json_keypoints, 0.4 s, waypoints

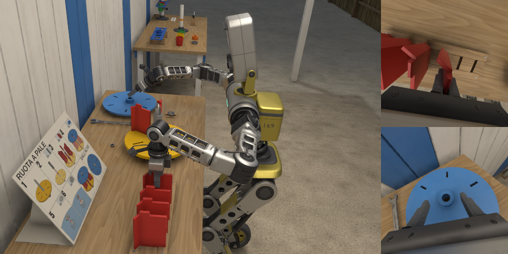R 600 -360 950, 70 -25 -67, -34 -94 0, 74. L 366 449 981, 0 0 -100, 0 -100 0, 8. Base. Camera 251 1418 1766, 1 -87 -50, -100 -5 6
{"right": {"points": [515.8, -330.0, 1030.3, 615.7, -316.1, 950.1, 583.4, -404.7, 949.9]}, "left": {"points": [365.9, 449.0, 1101.3, 366.3, 435.2, 981.3, 366.4, 462.9, 981.3]}, "base": [0.0, 0.0, 0.000]}

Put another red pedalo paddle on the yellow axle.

{"right": {"points": [515.8, -330.3, 1030.1, 615.8, -316.3, 949.8, 583.5, -404.9, 949.6]}, "left": {"points": [362.8, 407.0, 1151.2, 360.8, 397.2, 1031.2, 365.6, 416.6, 1031.2]}, "base": [-0.2, 0.0, 0.000]}
